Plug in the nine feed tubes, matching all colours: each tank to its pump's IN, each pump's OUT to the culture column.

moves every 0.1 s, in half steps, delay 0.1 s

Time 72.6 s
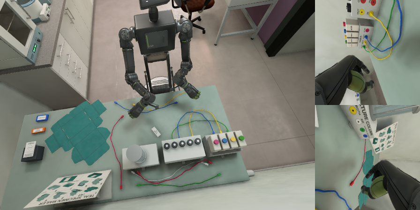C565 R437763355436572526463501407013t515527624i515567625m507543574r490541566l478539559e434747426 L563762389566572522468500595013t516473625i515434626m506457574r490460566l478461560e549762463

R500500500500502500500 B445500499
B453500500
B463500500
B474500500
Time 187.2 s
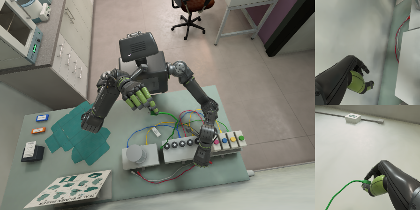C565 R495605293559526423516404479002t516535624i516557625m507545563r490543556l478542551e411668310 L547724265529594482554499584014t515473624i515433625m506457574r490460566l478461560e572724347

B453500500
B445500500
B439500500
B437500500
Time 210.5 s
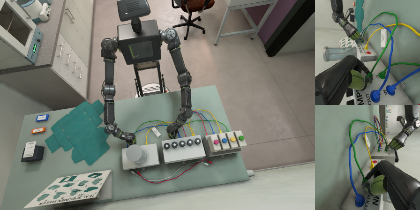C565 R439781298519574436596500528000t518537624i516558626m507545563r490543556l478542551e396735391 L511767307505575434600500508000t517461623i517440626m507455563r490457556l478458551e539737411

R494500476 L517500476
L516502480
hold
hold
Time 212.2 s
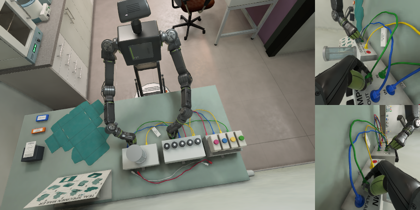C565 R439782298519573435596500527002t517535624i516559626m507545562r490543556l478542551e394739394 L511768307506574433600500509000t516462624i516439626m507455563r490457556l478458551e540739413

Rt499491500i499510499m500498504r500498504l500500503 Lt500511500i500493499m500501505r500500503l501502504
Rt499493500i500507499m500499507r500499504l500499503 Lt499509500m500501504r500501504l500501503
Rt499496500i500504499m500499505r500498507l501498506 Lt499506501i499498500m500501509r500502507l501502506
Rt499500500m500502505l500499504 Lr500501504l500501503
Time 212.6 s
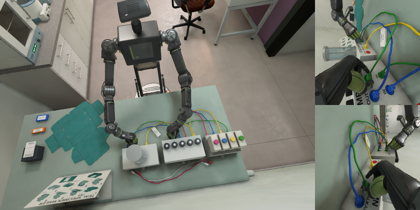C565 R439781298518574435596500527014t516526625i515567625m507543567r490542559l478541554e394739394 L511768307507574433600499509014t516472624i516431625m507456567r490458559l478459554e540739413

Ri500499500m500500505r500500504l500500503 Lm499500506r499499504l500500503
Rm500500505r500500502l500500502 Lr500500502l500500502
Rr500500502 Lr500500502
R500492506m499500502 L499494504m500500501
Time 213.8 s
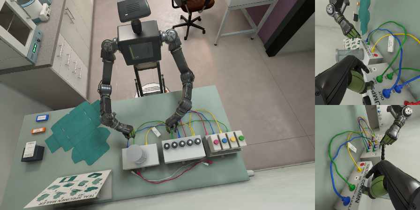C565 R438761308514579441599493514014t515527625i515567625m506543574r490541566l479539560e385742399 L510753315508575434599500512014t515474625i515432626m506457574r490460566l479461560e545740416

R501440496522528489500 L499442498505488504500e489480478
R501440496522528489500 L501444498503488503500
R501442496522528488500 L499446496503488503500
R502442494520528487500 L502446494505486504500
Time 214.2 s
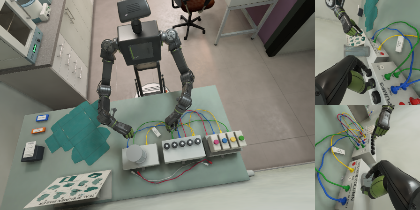C565 R438747306510588454598483488014t515527625i515567625m506543574r490541566l479539560e386737395 L510740315513578438597502522014t515474625i515432626m506457574r490460566l479461560e544736412

R502442494520528489500 L505452497506486502500
R501442496522528489500 L506456500505486504500
R501442496522528488500 L507462504505484504500
R499442496522526488500 L510466507505484504500
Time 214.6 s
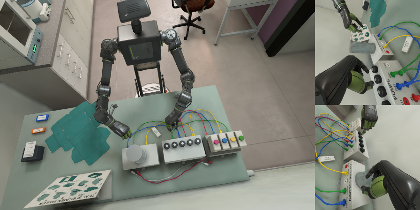C565 R438735305510594467591478464014t515527625i515567625m506543574r490541566l479539560e388732390 L511730314517581444594503533014t515474625i515432626m506457574r490460566l479461560e543730408

R499442496522526488500 L514472510505484504500
R499442496522528489500 L519478514505484504500
R501442496522528489500 L520482518505484504500
R501442496520528489500 L523488521505482504500
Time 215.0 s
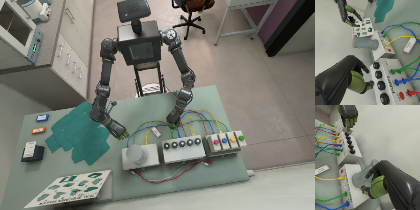C565 R438725304513597480581478445014t515527625i515567625m506543574r490541566l479539560e391724385 L514726316521583449590504543014t515474625i515432626m506457574r490460566l479461560e544728407

R499442496520528487500 L525494524507482504500
R499444496522528488500 L526496524507482504500
R505450497522526489500 L526496526507482504500
R512456501522526489500 L526498526507482504500
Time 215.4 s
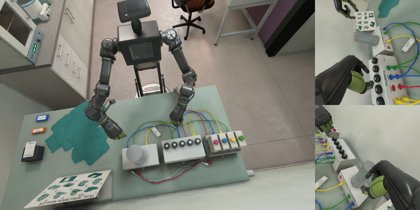C565 R438712303519598493565482426014t515527625i515567625m506543574r490541566l479539560e394715381 L520724320525586456583504555014t515474625i515432626m506457574r490460566l479461560e546728408

R521466508522528489500 L526498524505482504500
R530474512520528489500 L526496526505482504500
R539484515520528489500 L526496526507482504500
R547492519522526488500e515492498 L528498527507482504500
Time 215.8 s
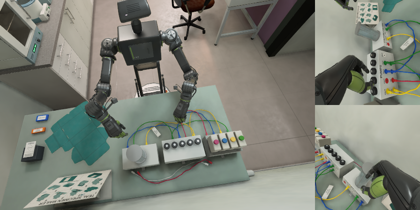C565 R443705305527596504547491412014t515527625i515567625m506543574r490541566l479539560e399709379 L526724326527589464575504566014t515474625i515432626m506457574r490460566l479461560e549730411

R552496523522526488500e505490497 L528498525507480504500
R549498524522528488500e507494498 L526498524507480504500
R551500525522528488500e509494498 L524496525507482504500
R552498523520526489500e509488496 L526496526507482504500
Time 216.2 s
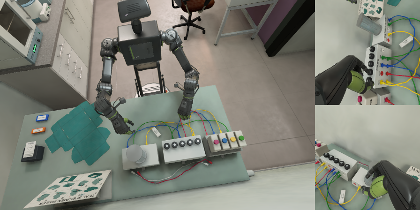C565 R456704310539591515525505403014t515527625i515567625m506543574r490541566l479539560e401708378 L533725332529592474563502578014t515474625i515432626m506457574r490460566l479461560e552730413

R546498521520524489500e507488498 L525496524505484504500
R538500519517520490500e505488497 L519498520505486504500
R520498512510512494500 L509498511
L501498504
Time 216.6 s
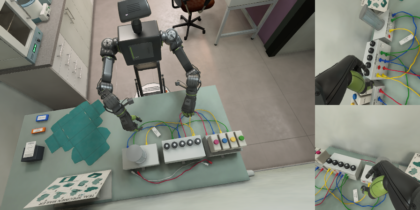C565 R466704314548586519509517402014t515527625i515567625m506543574r490541566l479539560e402706378 L538725336529594482554500584014t515474625i515432626m506457574r490460566l479461560e554731414

hold
hold
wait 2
R499498504 L499496504
R498498506
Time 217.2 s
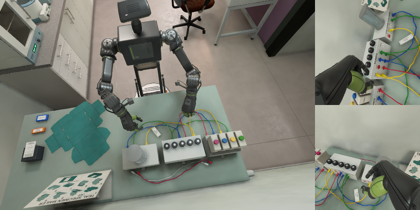C565 R466704314548585520509518402014t515527625i515567625m506543574r490541566l479539560e402706378 L538725336529594482554500584014t515474625i515432626m506457574r490460566l479461560e554731415

L497496503
hold
hold
hold
B502500500
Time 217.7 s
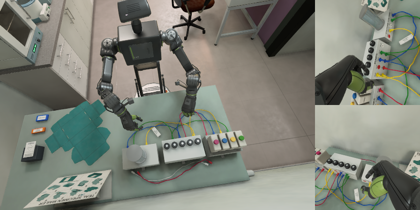C565 R466704314548585520509518402014t515527625i515567625m506543574r490541566l479539560e402706378 L538724337529594482554500584014t515474625i515432626m506457574r490460566l479461560e554731415

B507498500
B515496500
B523495500
B530493499
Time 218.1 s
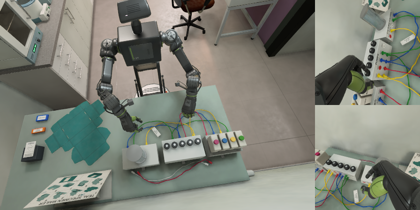C565 R466703311548585519509517402014t515527625i515567625m506543574r490541566l479539560e402706375 L537724333529594482554500584014t515474625i515432626m506457574r490460566l479461560e554731411

B536491499
B541490500
B545490500
B548489499
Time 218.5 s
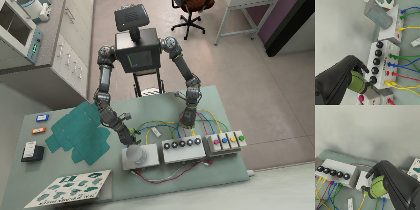C565 R464704293548585519509518402014t515527625i515567625m506543574r490541566l479539560e400706359 L535724315529594482554500584014t515474625i515432626m506457574r490460566l479461560e552731395

B550488499
B550487499
B550488499
B548489499
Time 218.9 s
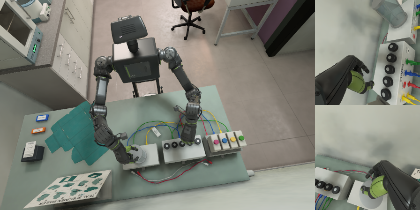C565 R461704270548585519508518402014t515527625i515567625m506543574r490541566l479539560e398706337 L532725292529594482554500584014t515474625i515432626m506457574r490460566l479461560e549731373

B546489500
B541490500
B536491500
B530493499
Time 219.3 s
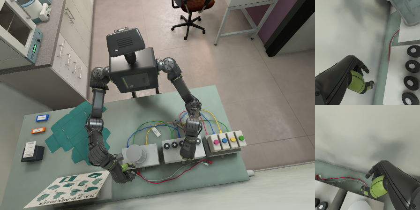C565 R458704250549585519508518402014t515527625i515567625m506543574r490541566l479539560e395706316 L530725272529594482554500584014t515474625i515432626m506457574r490460566l479461560e547731352

B524494499
B516496500
B508498500
hold
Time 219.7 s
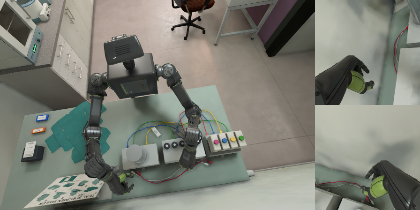C565 R457704241549585519508518402014t515527625i515567625m506543574r490541566l479539560e394706305 L529724262529594482554500584014t515474625i515432626m506457574r490460566l479461560e546731341

hold
hold
hold
hold
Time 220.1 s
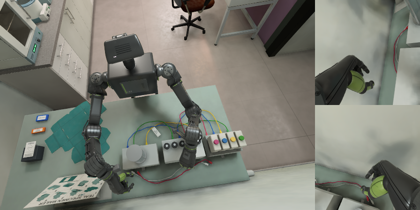C565 R457704241549585519508517402014t515527625i515567625m506543574r490541566l479539560e394706305 L529724263529594481554500584014t515474625i515432626m506457574r490460566l479461560e546731340

hold
hold
hold
hold
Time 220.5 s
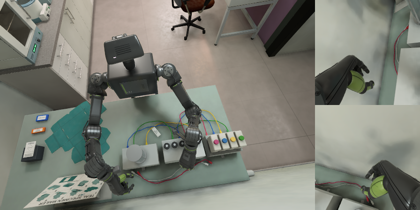C565 R457704240549585519508518402014t515527625i515567625m506543574r490541566l479539560e394706305 L529724262529594482554500584014t515474625i515432626m506457574r490460566l479461560e546731340

hold
R500528500
R501562496
R499586496
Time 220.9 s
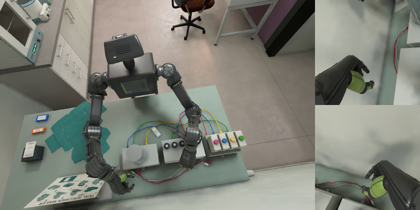C565 R457709240548585519508518402014t515527625i515567625m506543574r490541566l479539560e394707305 L529724262529594482554500584014t515474625i515432626m506457574r490460566l479461560e546731340

R501596496
R501602496
R502604494
R502604494
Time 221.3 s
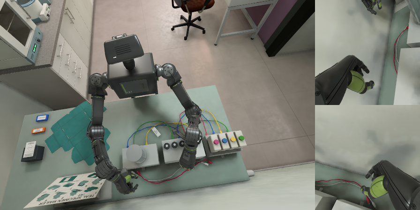C565 R458730239548585519508518402014t515527625i515567625m506543574r490541566l479539560e392720309 L529724262529594482554500584014t515474625i515432626m506457574r490460566l479461560e546731340

R502604494
R499604496
R496606499
R491604502
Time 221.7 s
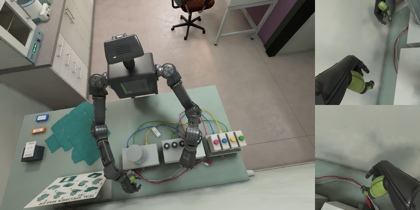C565 R458754237549585519508518402014t515527625i515567625m506543574r490541566l479539560e392730314 L529724262529594482554500584014t515474625i515432626m506457574r490460566l479461560e546731340

R486600506
R475588514
R466574520e477528525
R468558520e476522520
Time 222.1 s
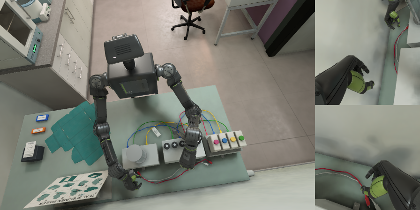C565 R454776239548585519508518402014t515527625i515567625m506543574r490541566l479539560e391739320 L529724262529594482554500584014t515474625i515432626m506457574r490460566l479461560e546731340

R475544516
R487522509
R495504503
hold
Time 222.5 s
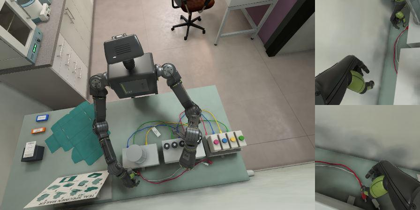C565 R450784241549585519508517402014t515527625i515567625m506543574r490541566l479539560e387743324 L529724262529594482554500584014t515474625i515432626m506457574r490460566l479461560e546731340

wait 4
R499496502
hold
R499496502
hold
hold
R518504501t500505500i500496500
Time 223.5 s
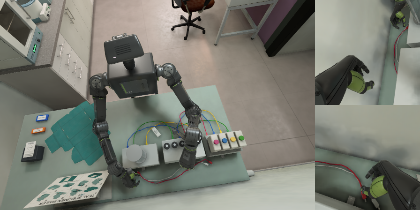C565 R450784241549585519508517402014t515527625i515567625m506543574r490541566l479539560e387743324 L529724262529594482554500584014t515474625i515432626m506457574r490460566l479461560e546731340

R537514500
R539522500t500502500i500498500
R529524502t500508498i500493498m500500499r500500499l500500499
R514524502t500501500i499500500m501500500r500499500l500500499
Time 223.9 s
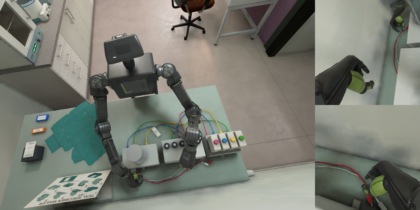C565 R456787240549585519508517402008t515531625i516564625m506543574r490541566l479539560e392743323 L529724262529594482554500584014t515474625i515432626m506457574r490460566l479461560e546731340

R503522503t500507498i500494498m500500499r500500499
R499512504t501510497i502490497m500500497r500500497l500500498
Rt501512496i502488496l501500497
Rt500505498i500496499m500500497r500500497
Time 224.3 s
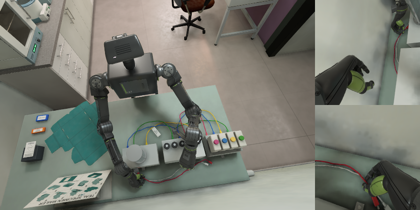C565 R458791240549585519508517402001t515535623i516559624m506543573r490540565l479539559e395743323 L529724262529594482554500584014t515474625i515432626m506457574r490460566l479461560e546731340

Rt500498501i499502501m500500497r500500497l501501497
Ri499503501m500500497
R498500501t500501500i500500501m500500497r500501498l500501498
Rt500504499i500498500m500500497r500501498l500501498
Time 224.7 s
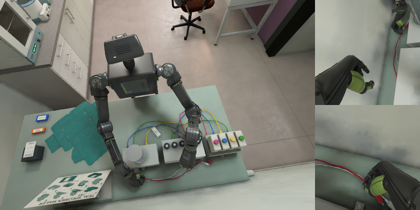C565 R458792240549585519508517402000t515537623i516556623m506544569r490540561l479539555e395743323 L529724262529594482554500584014t515474625i515432626m506457574r490460566l479461560e546731340

Rt501506498i501497499m500500497r499501497
Rt501508498i501496499m500500497l500501498
Ri501495499m500501498r499501498
R499500504m500501498r500501498l500501498
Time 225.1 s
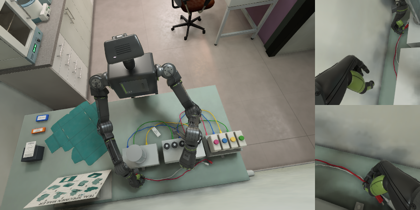C565 R458792240549585519508517402000t516538623i517555623m506544565r490541558l479541553e395743323 L529724262529594482554500584014t515474625i515432626m506457574r490460566l479461560e546731340

Rt500508497i500495498
Ri500494498r500501499
R499502496498498499500t501509497
R498502483492496498500i501494498
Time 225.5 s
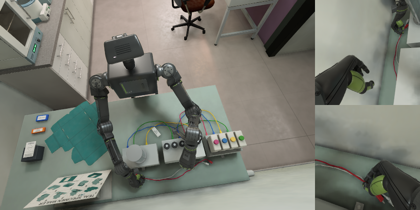C565 R458792240549585519508517402000t515538623i517554624m506545563r490542556l478542551e395743323 L529724262529594482554500584014t515474625i515432626m506457574r490460566l479461560e546731340

R499502473488494499500
R500502469488492499500
R500502469488492499500
R500502471488492499500
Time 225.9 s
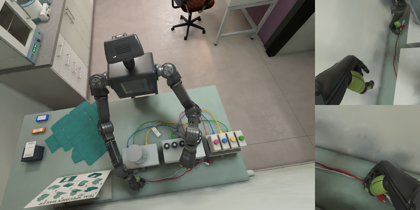C565 R458792235549586515513510401000t515538623i517553624m506545563r490542556l478542551e398740321 L529724263529594482554500584014t515474625i515432626m506457574r490460566l479461560e546731340

R499502481490494499500
R498502493
hold
hold
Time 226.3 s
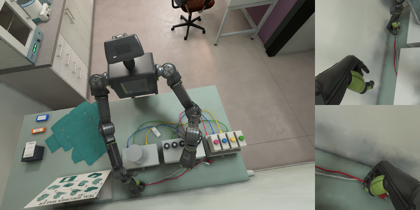C565 R459792230549586512517504401000t516538623i517554624m506545563r490542556l478542551e401737318 L529724262529594482554500584014t515474625i515432626m506457574r490460566l479461560e546731340

hold
R499498502
hold
hold
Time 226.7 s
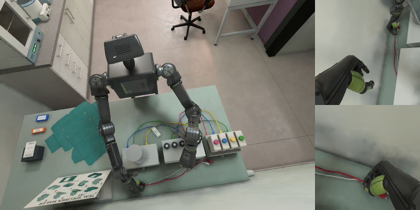C565 R459792230549587511517504401000t515538623i517554624m506545563r490543556l478542551e401737318 L529724262529594482554500584014t515474625i515432626m506457574r490460566l479461560e546731340

hold
R497498503
R499496504
hold
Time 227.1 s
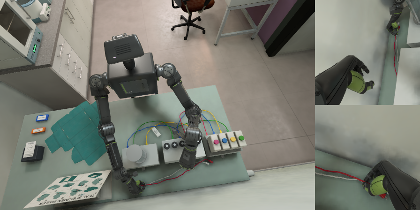C565 R459792230549587511517504401000t515538623i517554624m506545563r490542556l478542551e401737318 L529724262529594482554500584014t515474625i515432626m506457574r490460566l479461560e546731340

hold
hold
R498498501t501508498i501495499
R497500503t500502499i500501500m500500502r500499502l500499501
R497502503t500493500i499509501m500499507r500498507l501498505
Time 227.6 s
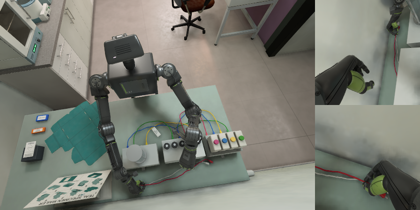C565 R459792230549587511517503401000t515538623i517554624m506545563r490543556l478542551e401737318 L529724262529594482554500584014t515474625i515432626m506457574r490460566l479461560e546731340

Rt499489501i498513501r500498509l501498508
Rt499488501i498513501
Rt499489501i498511501m500500502r500500504l500499504
Rt499492501i498509502m500500502
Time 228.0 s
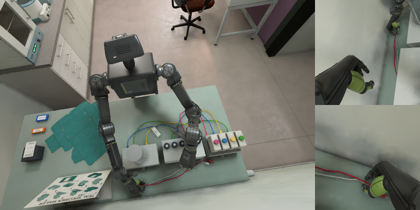C565 R459792230549587511517503401008t516530624i516562624m506544570r490540565l479539558e401737318 L529724262529594482554500584014t515474625i515432626m506457574r490460566l479461560e546731340

Ri498508502m500500502
Rt500499500i499508501m500500504
Rt500503500i499503501m500500502
R493496504502502501500m500500502
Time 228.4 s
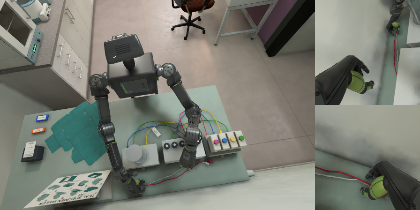C565 R459791230549587511517503401017t515523625i515566625m507543572r490540566l479539559e401737318 L529724263529594482554500584014t515474625i515432626m506457574r490460566l479461560e546731340

R483480508499506502500t500503500
R468466510498508506500
R448466515496510507500i500499500
R435476518496510507500i500498500
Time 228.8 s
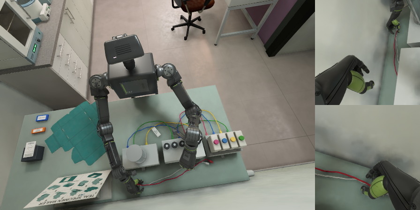C565 R455788230547588509513503401015t515526625i514569626m507543574r490540566l479539559e396740320 L529724262529594482554500584014t515474625i515432626m506457574r490460566l479461560e546731340

R433488517496510505500
R442494513497510503500
R452500510499508504500
R467500508499506504500
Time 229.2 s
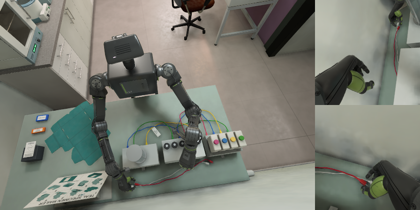C565 R441785233544590502505500400014t515526625i515567626m507543574r490540566l479539559e384744326 L529724262529594482554500584014t515474625i515432626m506457574r490460566l479461560e546731340

R484500506
hold
hold
hold
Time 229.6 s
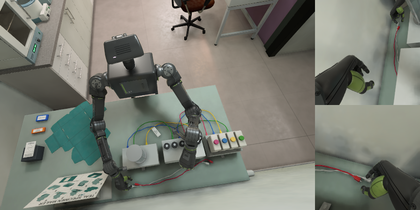C565 R437786234542591501502500400014t515526625i515567626m507543574r490540566l479539559e381745327 L529724262529594482554500584014t515474625i515432626m506457574r490460566l479461560e546731340

hold
R517498498500506506500
R535498495500510515500
R541502493501510513500
R535512495500508508500
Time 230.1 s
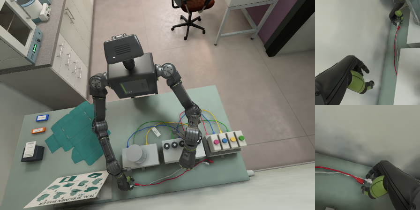C565 R441786233537593499497500400014t515526625i515567626m507543574r490540566l479539559e385745326 L529724262529594482554500584014t515474625i515432626m506457574r490460566l479461560e546731340

R521518498
R508520500
R499514502
hold
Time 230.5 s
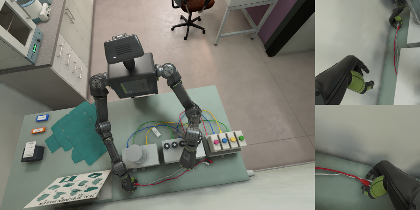C565 R445790232534594498495500400014t515526625i515567626m507543574r490540566l479539559e391744325 L529724262529594482554500584014t515474625i515432626m506457574r490460566l479461560e546731340

hold
hold
Rt500505500i501493500
hold
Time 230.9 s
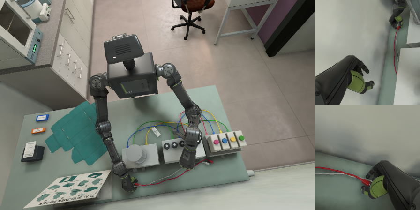C565 R445791232534594498495500400014t515526625i515567626m507543574r490540566l479539559e391745325 L529724262529594482554500584014t515474625i515432626m506457574r490460566l479461560e546731340

Rt500505500i501492500
Rt500505500i501492500
Rt500500499i501492500
Rt500499500i501491499
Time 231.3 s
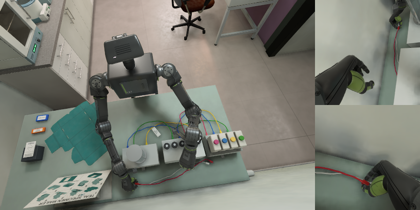C565 R445791232534594498495500400005t515532625i516559627m507543574r490540566l479539559e391745325 L529724262529594482554500584014t515474625i515432626m506457574r490460566l479461560e546731340

Ri501489498
Rt500502500i501493498
Rt501509498i502489497m500500499r500500499l500500499
Rt501515496i502486495m500500497r500500497l501500497
